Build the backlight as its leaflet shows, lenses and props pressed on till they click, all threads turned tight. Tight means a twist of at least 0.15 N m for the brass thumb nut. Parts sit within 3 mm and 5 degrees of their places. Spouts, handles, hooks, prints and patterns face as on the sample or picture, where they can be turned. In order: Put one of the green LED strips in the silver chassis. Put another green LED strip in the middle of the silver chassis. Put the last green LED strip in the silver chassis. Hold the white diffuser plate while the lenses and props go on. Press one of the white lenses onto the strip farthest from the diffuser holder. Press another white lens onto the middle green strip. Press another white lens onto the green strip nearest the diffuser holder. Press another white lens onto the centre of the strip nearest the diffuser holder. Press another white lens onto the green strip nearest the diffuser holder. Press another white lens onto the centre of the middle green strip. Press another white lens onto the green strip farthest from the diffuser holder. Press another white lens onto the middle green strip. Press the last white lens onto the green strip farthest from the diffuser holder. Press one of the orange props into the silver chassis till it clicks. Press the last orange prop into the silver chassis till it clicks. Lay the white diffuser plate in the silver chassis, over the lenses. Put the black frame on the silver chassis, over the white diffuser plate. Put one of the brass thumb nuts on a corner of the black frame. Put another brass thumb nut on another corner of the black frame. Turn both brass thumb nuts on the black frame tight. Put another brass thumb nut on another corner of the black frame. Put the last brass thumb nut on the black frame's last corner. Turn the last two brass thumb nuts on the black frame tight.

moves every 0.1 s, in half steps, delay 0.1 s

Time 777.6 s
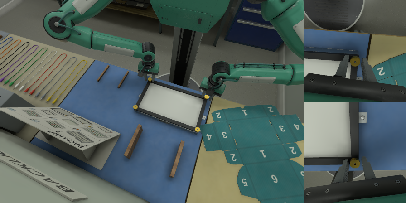C560 R493688390500600499401500513032e408596389 L573688357501600500593499463031e663619344

R499498502502384501500e501496498 L499498504500386500500
R499500502500384500500e501498498 L499498504500384500500
R499500502500386500500 L499498502500384500500
R500498500500386500500 L500500500500386500500
R500498500500386500500 L500500500500386500500e501524530
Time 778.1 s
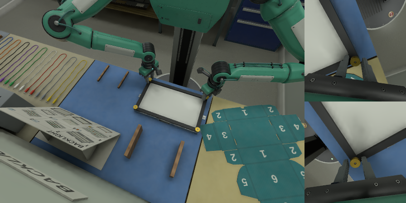C560 R493688390500600500439500421032e409593386 L573688357501600500579499562031e664625352

R499498502500414500500 L499500502498414499500
R499498502500458500500 L499498502498458499500
hold
R499500504500500500468 L499498502500500500469
hold
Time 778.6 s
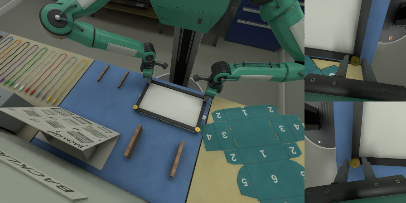C560 R493688390500600500484500401032e416583378 L573688357501600500540500592031e665629357

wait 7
R499500502
hold
hold
R499500502500546500500 L499498502500546500500
R499500502500592500500 L499498502500592500500
R499500502498614499500 L499498502500614500500
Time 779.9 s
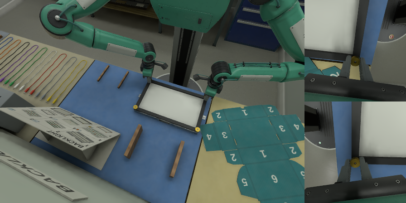C560 R493688390500600500473500404022e414585379 L573688357501600500550500586020e664629356

R501500503498616499500 L499498502500616500500e493472464
R502500501500616500500 L499498502500616500500
R500500500500616500500 L499498502500616500500
R500500500498614499500 L499498502500614500500
R500500500498614499500 L499498502499614502500e493476470
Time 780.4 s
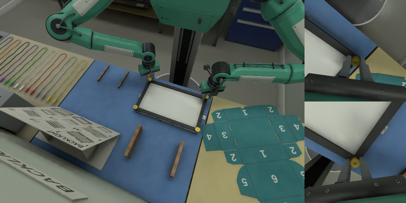C560 R493688390500600500403500475022e406602395 L573688357501600500600499500020e663622348

R500500500498614499500 L499498502499616502500
R500500500498616499500 L499498502500616500500
R500500500498616499500 L501498503500614500500
R500500500500614500500 L501498503499614502500e492472474
R499500502500614500500 L501498503500616500500
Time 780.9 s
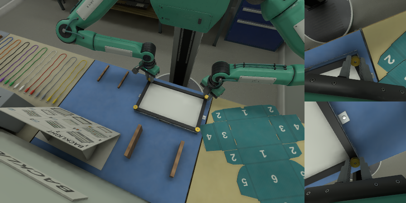C560 R493688390500600500430500571022e404616409 L573688357501600500551499414020e661617341

R499500502498616499500 L501498503500616500500
R499500502498616499500e506540546 L501498503500614500500
R499500502498614499500 L501498503500614500500
R499500502500614500500 L501498503500616500500
R499500502500616500500 L501498503500616500500
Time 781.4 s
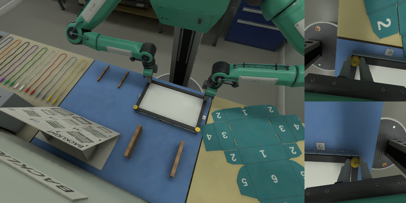C560 R493688390500600500526500597022e406628421 L573688357501600500451501413020e659610335

R499500502500614500500 L501498503500614500500e485474474
R499500502500614500500 L501498503500614500500
R501498503500614500500 L501498503500616500500
R501498503500616500500 L501498503500616500500
R501498503500616500500 L501498503500616500500
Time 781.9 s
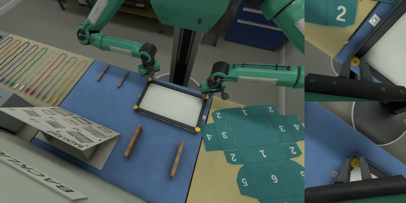C560 R493688390500600500597500526022e411639434 L573688357501600500400501498020e655605329

R501498503500614500500e521526532 L501498503500616500500e480472472
R501498503500614500500e511514516 L503498503500614500500
R501498503500608500500e504506506 L503498503500608500500
R501498503500580500500e504506506 L503498503502580501500
R501498503500550500500e498500499 L503498503502550501500
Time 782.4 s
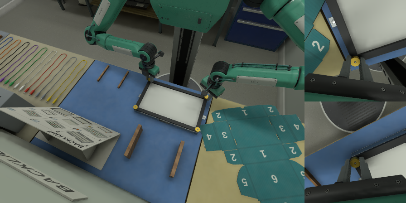C560 R492688390500600500572500431022e416646441 L573688357501600500447501585020e650598322

R503498503500532500500e492494491 L503498503500534500500
R503498503500528500500 L503498503500530500500
R503498503500528500500 L503498503500528500500
R503498503500530500500e506506508 L503498503500528500500
R503498503500530500500e499498497 L503498503500528500500
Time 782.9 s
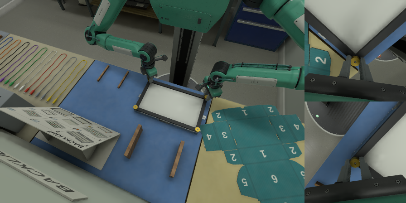C560 R492688390500600500543500410022e417646442 L572688357501600500480500598020e647595320

R503498503500526500500e492494491 L503498503501528498500
R503498503500520500500 L503498503501522498500
R504498501501514498500 L503498503500516500500
R501498503500500500500 L501498503500500500500
hold
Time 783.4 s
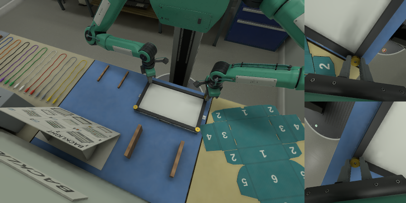C560 R492688390500600500523500403022e417646442 L572688357501600500501500600020e646593319

hold
hold
hold
R501498503500502500500
R501498503500510500500
R501498503500522500500
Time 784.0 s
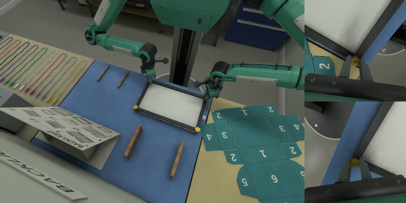C560 R492688390500600500524500403022e416646442 L573688357501600500500500600020e646593319

R501498503500528500500
R501498503500528500500
R499498502500528500500
R499498502500528500500
R499498502500528500500
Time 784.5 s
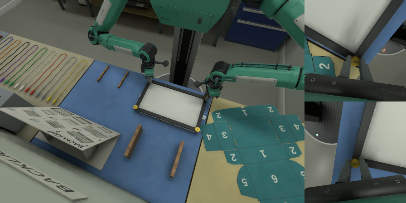C560 R493688390500600500500500400021e419648445 L573688357501600500500500600020e646593319

R499498502499528502500
R499498502499518502500
hold
hold
R499498502500510500500 L501498503500508500500
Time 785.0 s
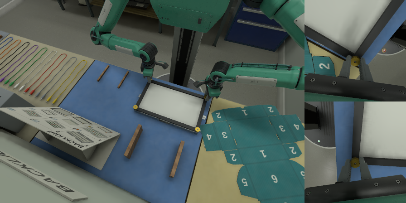C560 R493688390499600500485500401020e421650447 L573688357501600500500500600020e646593319

R499498502500518500500 L501498503500514500500
R499498502500514500500 L501498503500512500500
hold
hold
L499498502500500500500
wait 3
